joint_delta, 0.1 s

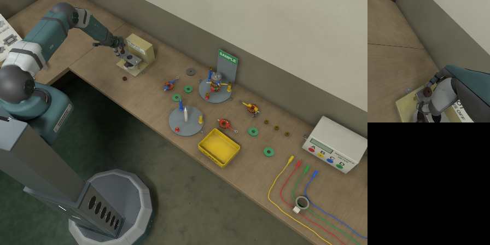R joints -3 86 65 -8 0, 718 53 89, 0 0 -100, 100 6 0, 26, tips 16 18 124, 15 75 125, 6 43 74. Torso joints 937. Base. Camera -320 -703 1279, 49 19 -85, 29 -95 -5

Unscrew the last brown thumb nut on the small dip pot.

R492482548471503499t500500500i500501500m500500499 B500500500
